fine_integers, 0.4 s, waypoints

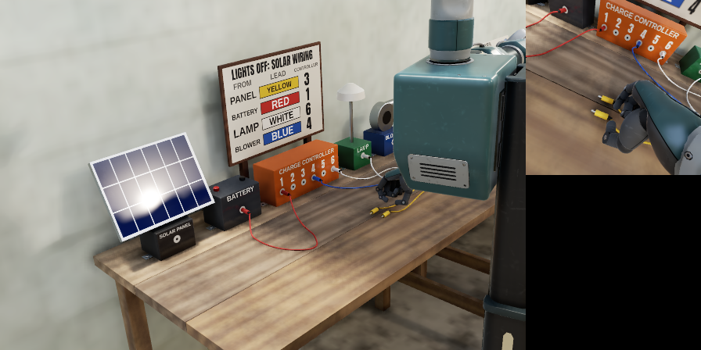R 326 -440 31, 7 34 -94, 98 -21 0, 12, tips 17 28 106, 18 66 108, 7 43 74, -10 40 66, -22 39 59. Base. Camera -242 1016 770, 53 -76 -37, -83 -54 -8
32602,-43953,3123,-22471,-18173,-4013,1194,1727,2784,10636,1764,6631,10798,659,4326,7373,-976,3997,6603,-2153,3871,5941,0,0,0

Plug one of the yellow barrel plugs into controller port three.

32996,-42669,6,-22479,-18218,-4008,1252,1728,2779,10638,1743,6707,10776,660,4326,7383,-980,3977,6544,-2132,3864,5942,12,-2,2
